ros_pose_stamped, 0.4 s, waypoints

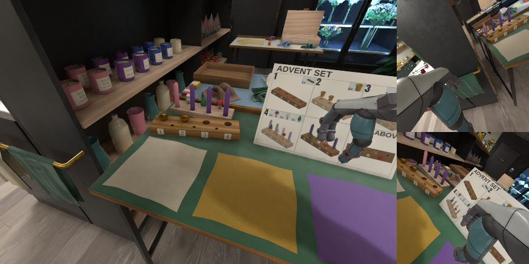R 629 -324 146, 0 1 -100, 100 5 0, 60, tips 21 18 153, 30 98 154, 6 98 154. L 409 599 154, 0 0 -100, -100 0 0, 119, tips 21 13 152, 30 -130 154, 6 -130 154. Base. Head 4 37. Camera 263 6 446, 80 6 -60, 7 -100 0
right_pose: {position: {x: 0.6291, y: -0.3240, z: 0.1457}, orientation: {x: -0.690, y: -0.724, z: -0.004, w: 0.001}}
right_gripper: {position: 0.0597}
right_thumb: {thumb_x: 0.0211, thumb_y: 0.0180, thumb_z: 0.1528}
right_index: {index_x: 0.0299, index_y: 0.0977, index_z: 0.1542}
right_middle: {middle_x: 0.0055, middle_y: 0.0985, middle_z: 0.1544}
left_pose: {position: {x: 0.4089, y: 0.5992, z: 0.1541}, orientation: {x: 0.707, y: -0.707, z: 0.001, w: 0.000}}
left_gripper: {position: 0.1190}
left_thumb: {thumb_x: 0.0214, thumb_y: 0.0135, thumb_z: 0.1519}
left_index: {index_x: 0.0299, index_y: -0.1296, index_z: 0.1536}
left_middle: {middle_x: 0.0057, middle_y: -0.1301, middle_z: 0.1545}
base: {forward: 0.0000, left: 0.0000, turn_left: 0.000}
head: {pan: 0.069, tilt: 0.647}

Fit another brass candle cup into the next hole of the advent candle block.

right_pose: {position: {x: 0.6051, y: -0.4057, z: 0.1455}, orientation: {x: -0.724, y: -0.690, z: -0.003, w: -0.002}}
right_gripper: {position: 0.0600}
right_thumb: {thumb_x: 0.0212, thumb_y: 0.0183, thumb_z: 0.1528}
right_index: {index_x: 0.0299, index_y: 0.0971, index_z: 0.1542}
right_middle: {middle_x: 0.0056, middle_y: 0.0987, middle_z: 0.1544}
left_pose: {position: {x: 0.4090, y: 0.5992, z: 0.1541}, orientation: {x: 0.707, y: -0.707, z: 0.000, w: 0.000}}
base: {forward: 0.0000, left: 0.0001, turn_left: 0.000}
head: {pan: 0.070, tilt: 0.646}
